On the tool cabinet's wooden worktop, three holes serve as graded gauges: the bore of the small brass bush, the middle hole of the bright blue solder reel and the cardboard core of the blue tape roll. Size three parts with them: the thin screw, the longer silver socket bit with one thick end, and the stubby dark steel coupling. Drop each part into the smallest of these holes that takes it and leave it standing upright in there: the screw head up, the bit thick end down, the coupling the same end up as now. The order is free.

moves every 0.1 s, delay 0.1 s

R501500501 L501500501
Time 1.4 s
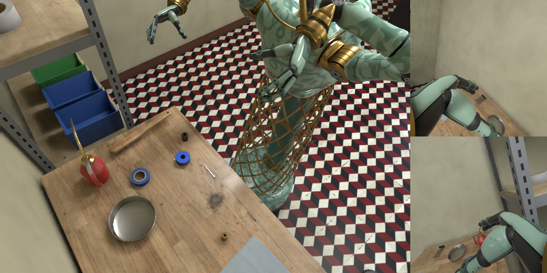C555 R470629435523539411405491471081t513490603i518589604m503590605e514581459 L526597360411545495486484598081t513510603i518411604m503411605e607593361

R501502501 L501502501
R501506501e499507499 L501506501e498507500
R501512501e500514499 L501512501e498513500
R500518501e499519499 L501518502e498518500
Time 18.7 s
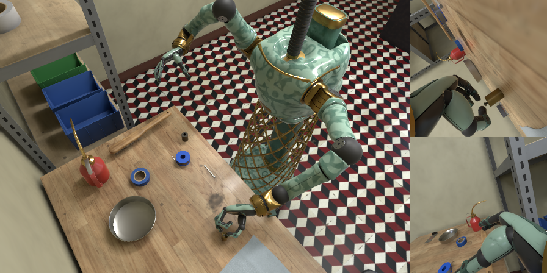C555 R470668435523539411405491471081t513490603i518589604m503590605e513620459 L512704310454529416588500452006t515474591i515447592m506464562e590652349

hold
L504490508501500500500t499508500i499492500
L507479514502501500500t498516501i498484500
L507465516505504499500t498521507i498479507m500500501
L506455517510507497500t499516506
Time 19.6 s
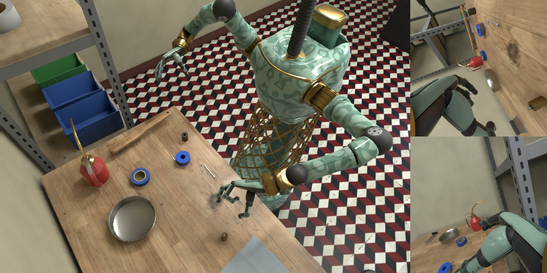C555 R470668435523539411405491471081t513490603i518589604m503590605e513620459 L516682325444555438577509437041t513497597i513424599m506464563e610649352

L510490536524517493500
L508492537523517494500
L506493534521515494500
L506494528518513494500e490504497
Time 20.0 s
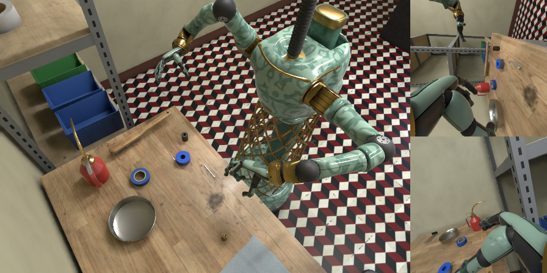C555 R470668435523539411405491471081t513490603i518589604m503590605e513620459 L520678343440578480560527425041t513497597i513424599m506464563e610652351

L505496521514510496500e490507496
L503498514509506497500e493506497
L501499508505503499500
hold
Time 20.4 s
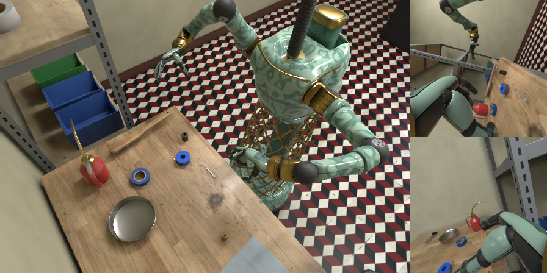C555 R470668435523539411405491471081t513490603i518589604m503590605e514620459 L522677350443582498554536424041t513497597i513424599m506464563e608654350

L501500502500500500500
hold
hold
Ri499500500m500494500 L500500501
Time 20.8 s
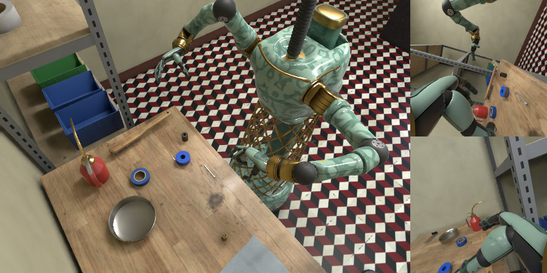C555 R470668435523539411405491471081t513490603i518589604m503590605e514620459 L522677350442582499554537424041t513497597i513424599m506464563e608654350

Ri497500500m500472495
Ri496500500m501453477
Ri496500500m502457464
Rm503477467
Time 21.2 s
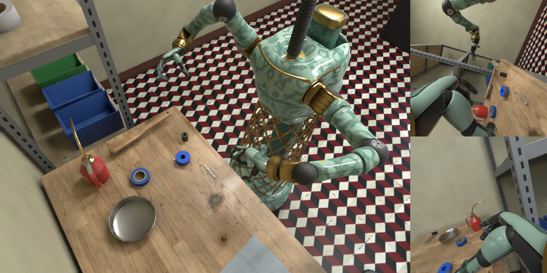C555 R470668435523539411405491471062t513490603i513589604m505540577e514620459 L522677350442582499554537424041t513497597i513424599m506464563e608654350

Rm501493481
Rm500498493
Rm500499495
R500500500499500501500t500504501i500493501
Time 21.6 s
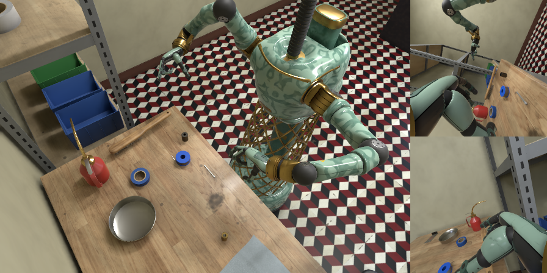C555 R470668435523539411405491471061t513489603i513589604m505536565e514620459 L522677350442582499554537424041t513497597i513424599m506464563e608654350

R497500492497501504500t500509500i500486495
R492501482494503508500t500512495i500485489
R488503471490507512500t500513489i500488487
R487504463488510514500t500512487i501491491
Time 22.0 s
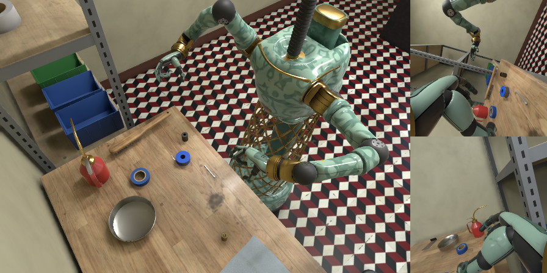C555 R467669426514533407405478478038t513503600i513570595m505536562e512622456 L522677350442582499554537424041t513497597i513424599m506464563e608654350

R488508461488515512500t500511491i500497497
R491512463489521508500t500504495i500497499
R497519469493524501500t500503498e504511481
R504525475498525494500t500502500e503507489
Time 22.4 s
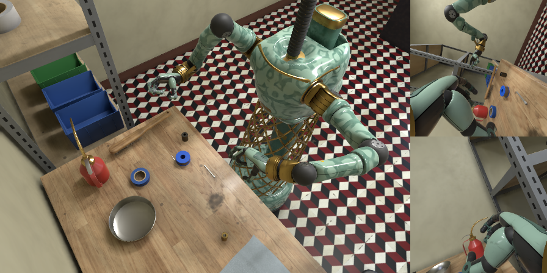C555 R462675408479519404407467514026t513512590i513565591m505536562e512628447 L522677350443582499554537424041t513497597i513424599m506464563e608654350

R511529483503523488500t500506499i500495499m500500498e504502494
R518532488507519484500t500501500i500498500m500501500e503501496
R525533492509515481500t501504499i501495499m500500499e504499498
R529532494510512480500t500498501i499502501m500500501e502499500
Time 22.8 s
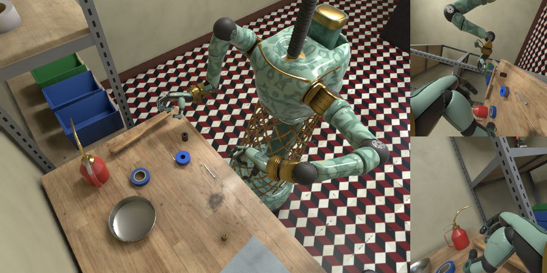C555 R470690402461537416408487537020t513516590i514561591m505537562e514628445 L522677350443582499554537424041t513497597i513424599m506464563e608654350

R529528496510508482500i500503501e502500499
R525525499509506485500e498503497
R515522500506505490500t500499500e492510495
R506519501503504495500e492513493
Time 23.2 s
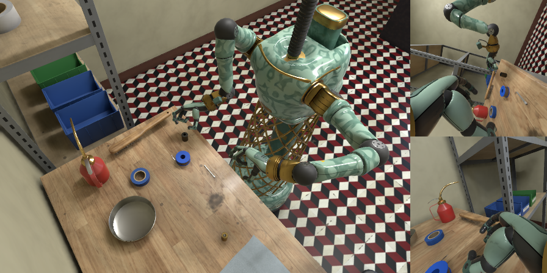C555 R479700402462553424411499545024t513514591i514565592m505536562e513629444 L522677350442582499554537424041t513497597i513424599m506464563e608654350

R502511502
R501503501500501500500
hold
R500499502
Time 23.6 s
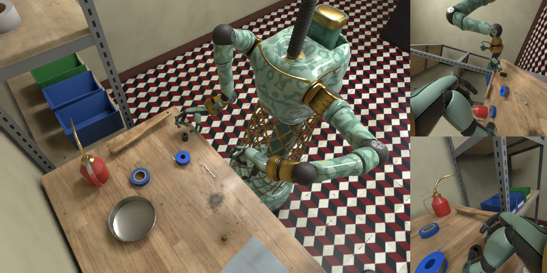C555 R480703401461555426412500547024t513514591i514565592m505536562e513632442 L522677350443582499554537424041t513497597i513424599m506464563e608654350

R500500501
R499504498
R498509496
R498510497
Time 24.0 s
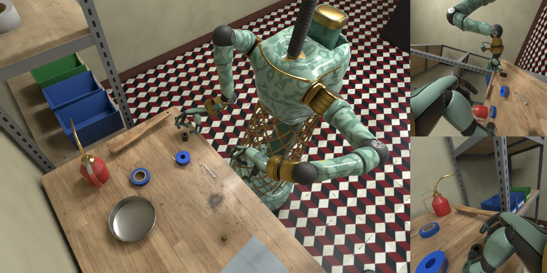C555 R479706400461554426412500547024t513514591i514565592m505536562e512634441 L522677350442582499554537424041t513497597i513424599m506464563e608654350

R500509499e491511497
R501508501e489511499
R500507502e491509500
hold
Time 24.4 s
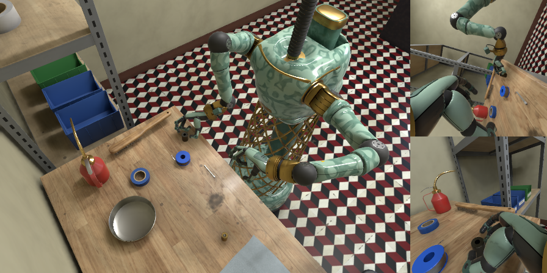C555 R479709400461555426412500547024t513514591i514565592m505536562e509638440 L522677350442582499554537424041t513497597i513424599m506464563e608654350

hold
R501500501
hold
hold
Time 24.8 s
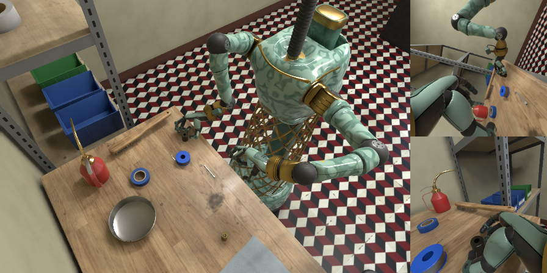C555 R479709400461554426412500547024t513514591i514565592m505536562e509638440 L522677350442582499554537424041t513497597i513424599m506464563e608654350

hold
R500500502
R500500503
hold
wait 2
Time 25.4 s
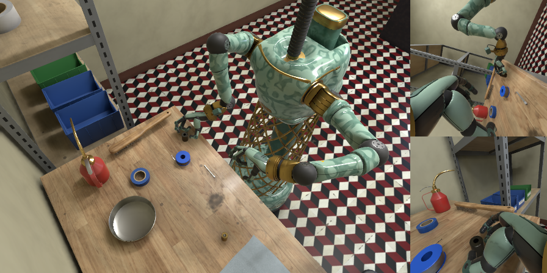C555 R479709400461554426412500547024t513514591i514565592m505536562e509638440 L522677350442582499554537424041t513497597i513424599m506464563e608654350

Rt500505500i500495500
hold
Ri500495500
Rt501502500i501495500
Ri501495500
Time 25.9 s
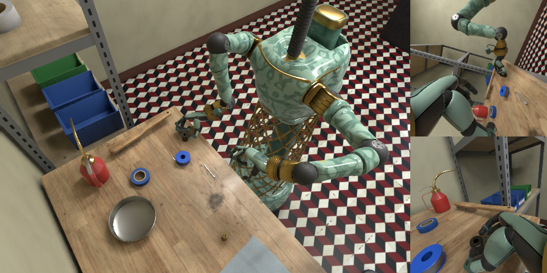C555 R479709400461554426412500547016t514519591i514559592m505536562e509638440 L522677350442582499554537424041t513497597i513424599m506464563e608654350

Rt501502500i501495500
Rt500503500i500495500
Rt500504500i500495500
Rt500504500i500499500
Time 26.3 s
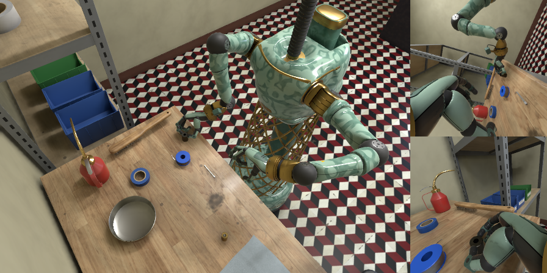C555 R479709400461554426412500547011t514521591i515553592m505536562e509638440 L522677350442582499554537424041t513497597i513424599m506464563e608654350

Rt500501499i501498499
Rt500503498i501496497m500500498
Rt500505497i501493496m500500497
Ri501494497
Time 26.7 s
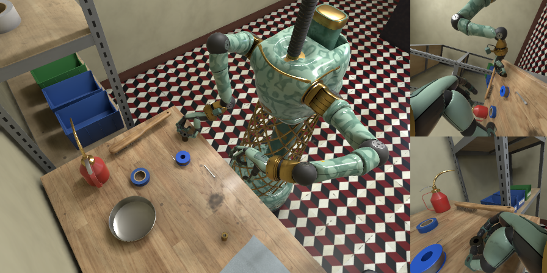C555 R479709400461554426412500547010t514522591i515553591m505537561e509638440 L522677350442582499554537424041t513497597i513424599m506464563e608654350

Rt500506498i501493498m500500497
hold
Ri501492497m500500497
hold
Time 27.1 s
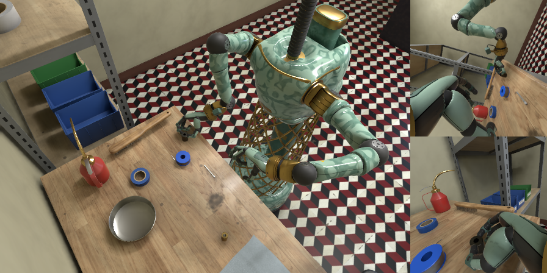C555 R479709400461554426412500547010t514523591i515553592m505537557e509638440 L522677350442582499554537424041t513497597i513424599m506464563e608654350

R499495500500499500500
R498485499500498500500m500500498
R492478492500497500500
R482476482499494500500
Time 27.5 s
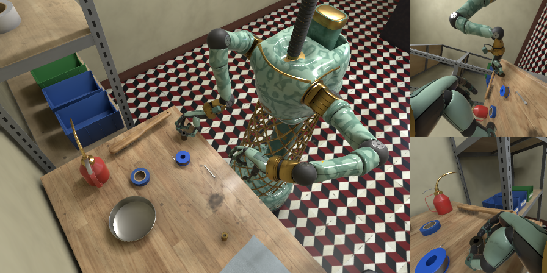C555 R477703398463555425410500544010t514523591i515553592m505537555e509633443 L522677350442582499554537424041t513497597i513424599m506464563e608654350

R474480473499492500500t501505497m500501498
R469488468500493500500
R467495465500493500500
R467498464500493501500
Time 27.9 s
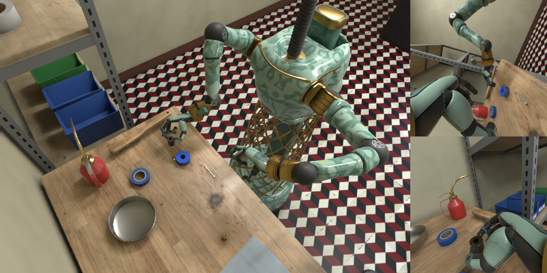C555 R464698383472555421406500534010t515523591i515553592m505538553e506635445 L522677350442582499554537424041t513497597i513424599m506464563e608654350

R467499464500493501500
R467499465500493500500
R469501468499494500500
R473503471499494500500
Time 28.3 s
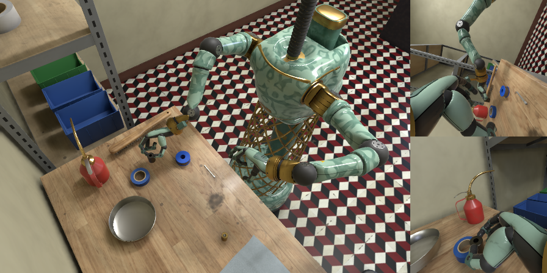C555 R448698365480555419403500524010t515523591i515553592m505538553e503647440 L522677350442582499554537424041t513497597i513424599m506464563e608654350

R479507478499493500500
R488511487499493501500
R495511495499495501500
R500506501
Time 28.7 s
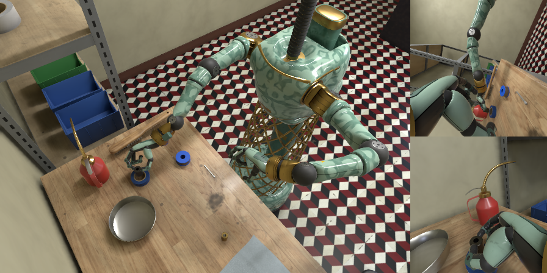C555 R443701358487555417401500515010t515523591i515553592m505538553e501662436 L522677350443582499554537424041t513497597i513424599m506464563e608654350

R503502504
hold
hold
hold
R503504505500500502500
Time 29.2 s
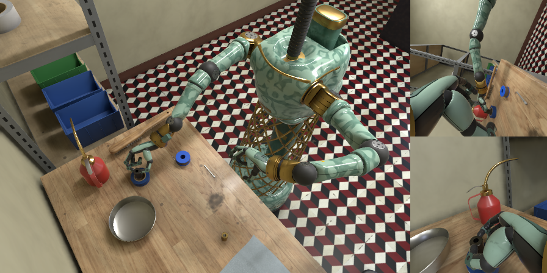C555 R443702358487554417401500515010t515523591i515553592m505538553e502663436 L522677350442582499554537424041t513497597i513424599m506464563e608654350

R504507506501500504500
R504509506
R503511506
R502511505
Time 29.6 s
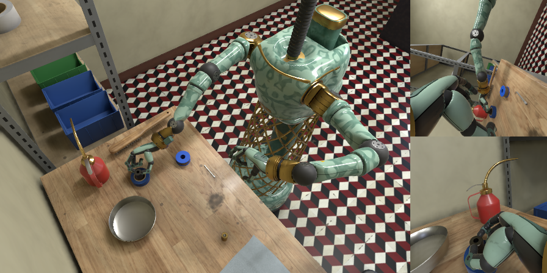C555 R444705359485555418401496515010t515523591i515553592m505538553e502665435 L522677350442582499554537424041t513497597i513424599m506464563e608654350

R502509505
R503506505
hold
hold
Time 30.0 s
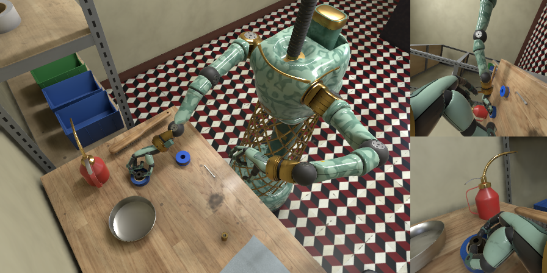C555 R443709359485554417401496515010t515523591i515553592m505538553e502668435 L522677350442582499554537424041t513497597i513424599m506464563e608654350

hold
hold
Rt498505498
Rt499503499i501496499
Rt501500500i500499500
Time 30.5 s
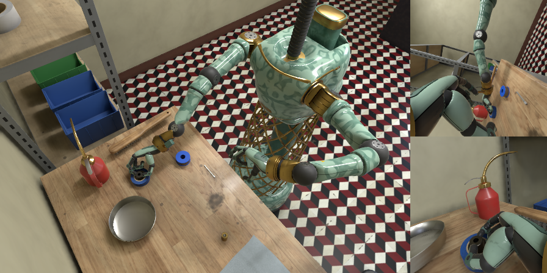C555 R443709359485555418401496515010t515523591i515553592m505538553e502668435 L522677350442582499554537424041t513497597i513424599m506464563e608654350

Rt500498500i500501500
Rt500497500i500503499
Rt499496500i499504500
Rt499496500i499504500
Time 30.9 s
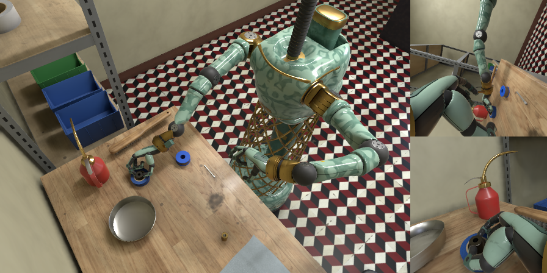C555 R443709359485555418401496515015t515520591i514556592m505538553e502668435 L522677350443582499554537424041t513497597i513424599m506464563e608654350

Rt499499500i499504500m500499503
Rm500499506
Rm500499506
Rt500501499m500500505
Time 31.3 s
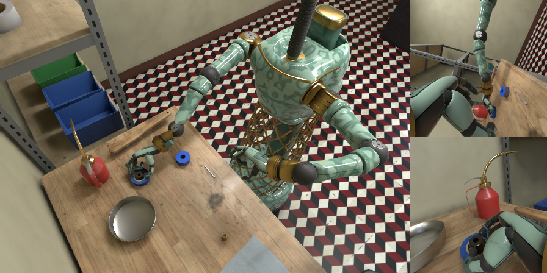C555 R443709359485555418401496515017t514518591i514560592m505536558e502668435 L522677350442582499554537424041t513497597i513424599m506464563e608654350

Rm500500504
hold
hold
hold
R506487507500499500500
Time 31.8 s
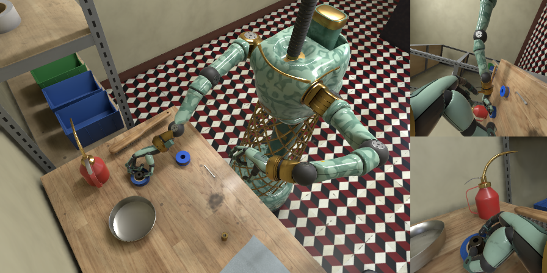C555 R443709359485555418401496515017t514519590i514560592m505536562e502668435 L522677350442582499554537424041t513497597i513424599m506464563e608654350

R511476509501497500500
R523473511503493501500
R537475512506488501500
R546485513508483501500
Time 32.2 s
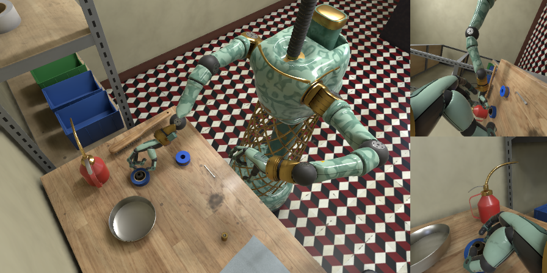C555 R453698362493558419400495504017t514519590i514560592m505536562e502648440 L522677350442582499554537424041t513497597i513424599m506464563e608654350

R551497512509480501500
R552503511510480501500
R552505511511480501500
R552505510510479501500
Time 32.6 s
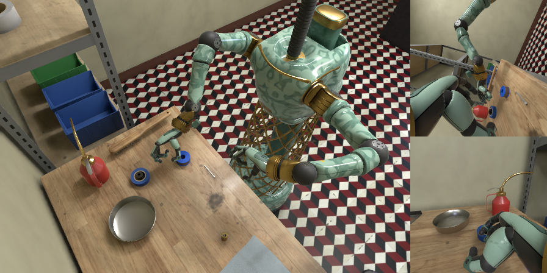C555 R477698367514570430404494474017t514519590i514560592m505536562e503636446 L522677350442582499554537424041t513497597i513424599m506464563e608654350

R551506510510479500500
R544512509510480500500
R536518507509482501500
R522522504507486500500
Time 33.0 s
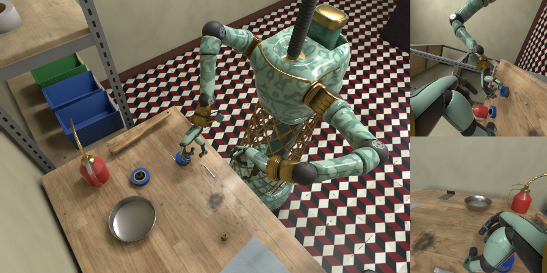C555 R495702370530578445414497449017t514519590i514560592m505536562e505633447 L522677350442582499554537424041t513497597i513424599m506464563e608654350

R508521502504492500500
R502513502501496500500
hold
hold
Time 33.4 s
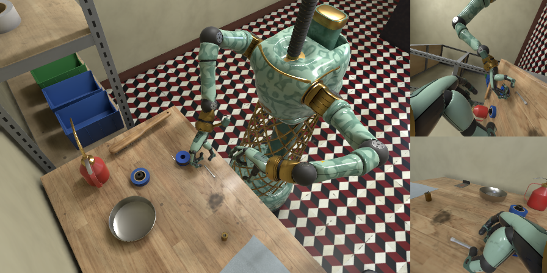C555 R499709371535581453420500440017t514519590i514560592m505536562e503637446 L522677350443582499554537424041t513497597i513424599m506464563e608654350

hold
hold
R500500501
R501502500t500502500i500499499
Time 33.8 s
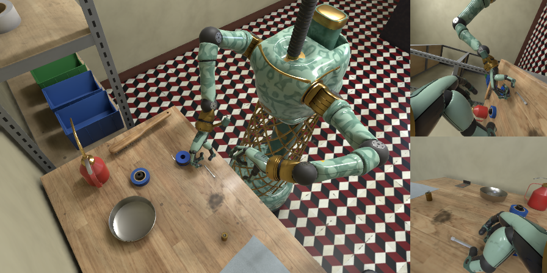C555 R499709371535581453420500440017t514519590i514560592m505536562e503637446 L522677350442582499554537424041t513497597i513424599m506464563e608654350

R502506499t500503500i501496499m500500499
R503508498m500501500
R503509498t500501500i500499500
R503510499t500503499i500497499m500500499
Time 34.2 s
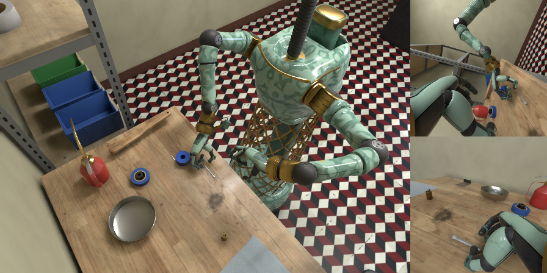C555 R500712370536581453420500440013t514522590i515557591m505537562e502640444 L522677350442582499554537424041t513497597i513424599m506464563e608654350

R501509500t500501500i500500501m500500501
R500507501t500501500i501498500m500499500
Rt500501501i500499501m500500501
R501502502t500501500i500498500
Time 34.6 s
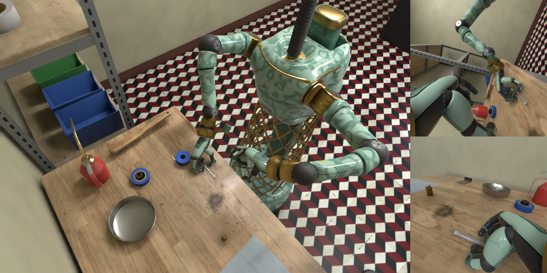C555 R500715369535581452420500440010t515523590i515555591m505536562e502642443 L522677350442582499554537424041t513497597i513424599m506464563e608654350

Rt499503499i500496499m500500498
Rt500506498i501494498m500500497
R500501501
R500499502t500503500i500499500m500500497
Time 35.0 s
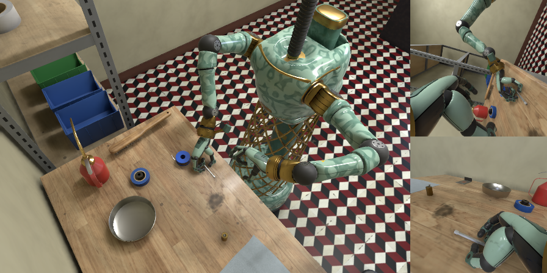C555 R500715369535581453420500440004t515527589i515551590m505537560e502642443 L522677350442582499554537424041t513497597i513424599m506464563e608654350

R501498502t499499501i499502501
R501498502500500500500t499495502i499505502m500499503
Rm500500504
hold
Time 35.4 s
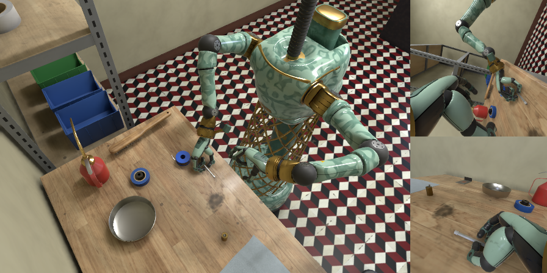C555 R500715369535581453420500440006t515526590i515553591m505536560e502642443 L522677350442582499554537424041t513497597i513424599m506464563e608654350

hold
hold
Rt500505500i500495500
hold
Ri500495500
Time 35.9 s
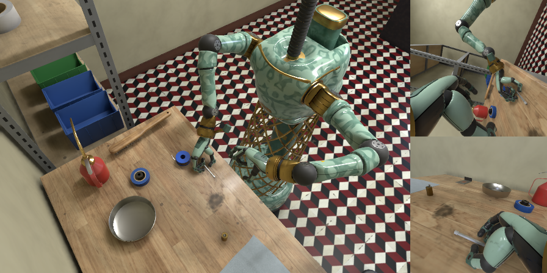C555 R500715369535581453420500440004t514527590i515551592m505537562e502642443 L522677350442582499554537424041t513497597i513424599m506464563e608654350

Ri500495500
Ri500495500
Rt500502500i501495500
Rt500503500i501495499
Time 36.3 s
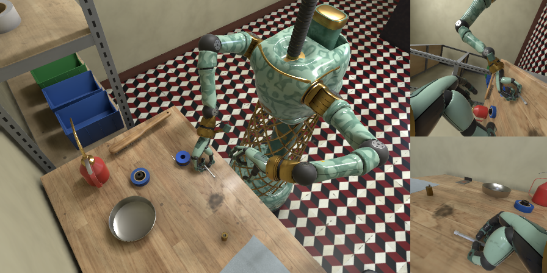C555 R500715369535581453420500440000t514529591i515547592m505537562e502642443 L522677350442582499554537424041t513497597i513424599m506464563e608654350

Rt500504500
Rt500499500i500499500
Rt500502498i500497498
Rt501503498i501496498m500500497
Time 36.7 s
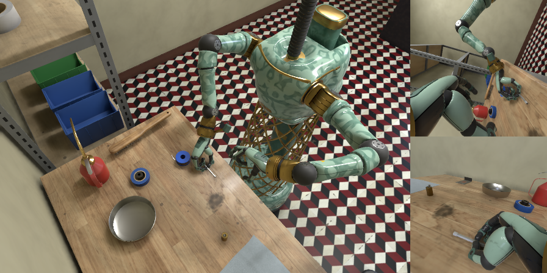C555 R500715369535581453420500440000t514530591i516544592m505537562e502642443 L522677350442582499554537424041t513497597i513424599m506464563e608654350

Rt501504498i501496498
Rt501503499i501497499
Rm500500497
Re493507503
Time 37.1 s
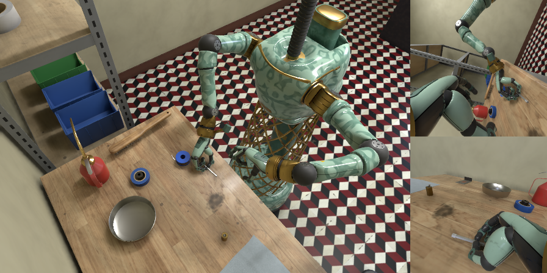C555 R500715369535581453420500440000t514530591i516544592m505537559e502642443 L522677350442582499554537424041t513497597i513424599m506464563e608654350

Re487512507
Re485514509
Re485516509
Re486518509
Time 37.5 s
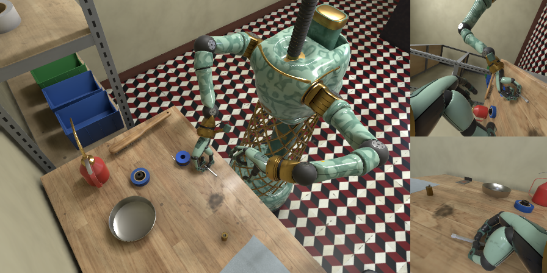C555 R500715369535581453420500440000t515530591i517544592m505537557e495647448 L522677350442582499554537424041t513497597i513424599m506464563e608654350

R501500502e486522509
Re486524511
R500496502e491517508
R500487502500499501500
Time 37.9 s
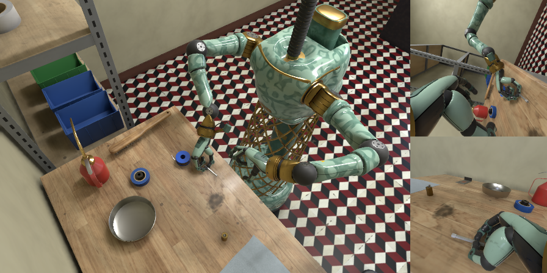C555 R500715369535581453420500440000t515530591i517544592m505537557e490655453 L522677350442582499554537424041t513497597i513424599m506464563e608654350

R499475502501498504500
R496465503503495509500
R493463504505492514500
R491471505507490518500
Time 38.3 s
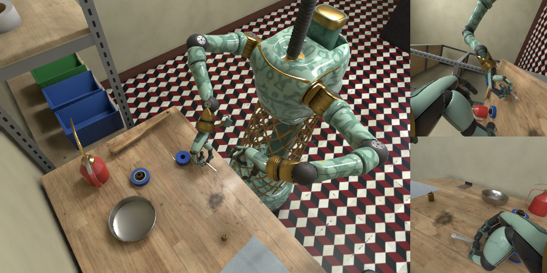C555 R498703370530586458424494435000t515530591i517544592m505537557e495641454 L522677350442582499554537424041t513497597i513424599m506464563e608655350

R491481505509488521500
R490488505509488523500e516484493
R491492505509488523500e512490494
R491495505509488523500
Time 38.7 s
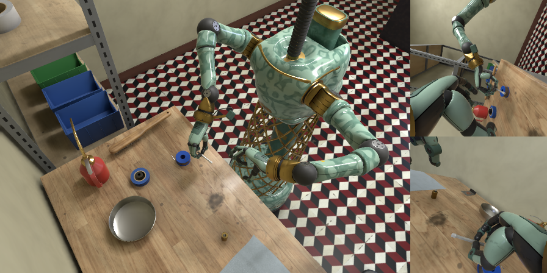C555 R493695372502597474443480420000t515530591i517544592m505537557e503632452 L522677350442582499554537424041t513497597i513424599m506464563e608654350

R492496505509487523500
R492497506509487523500
R492498506509488523500
R492499506509488522500
